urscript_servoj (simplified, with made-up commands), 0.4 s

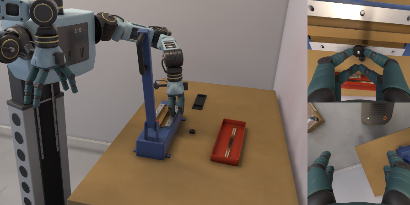R joints -3 120 24 132 -55 85 137, 329 -261 304, 0 0 -100, 0 100 0, 112, tips 19 -66 131, 19 66 131, -19 66 131, -19 -66 131. L joints 58 65 -69 119 -112 87 166, 432 261 97, 11 5 -99, -40 92 0, 18, tips 18 17 130, 19 -18 131, -19 -6 126, -19 5 127. Torso joints 706. Base. Camera 1035 -813 640, -51 77 -38, 82 57 3
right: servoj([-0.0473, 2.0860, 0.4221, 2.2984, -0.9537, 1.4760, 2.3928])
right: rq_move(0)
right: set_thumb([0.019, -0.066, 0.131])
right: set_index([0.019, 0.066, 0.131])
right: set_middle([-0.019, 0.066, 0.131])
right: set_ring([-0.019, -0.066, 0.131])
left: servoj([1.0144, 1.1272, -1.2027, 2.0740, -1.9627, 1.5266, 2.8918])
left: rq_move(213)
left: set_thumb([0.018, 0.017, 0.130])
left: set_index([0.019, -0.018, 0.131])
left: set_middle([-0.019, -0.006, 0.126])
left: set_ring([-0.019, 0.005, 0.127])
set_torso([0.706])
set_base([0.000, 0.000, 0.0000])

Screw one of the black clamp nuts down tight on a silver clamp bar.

right: servoj([-0.0457, 2.0845, 0.4209, 2.3006, -0.9548, 1.4759, 2.3941])
left: servoj([1.0386, 1.1555, -1.2310, 2.0718, -1.8759, 1.4226, 1.9671])
left: rq_move(250)
left: set_thumb([0.018, -0.003, 0.122])
left: set_index([0.019, 0.015, 0.114])
left: set_middle([-0.019, 0.013, 0.116])
left: set_ring([-0.019, -0.013, 0.115])
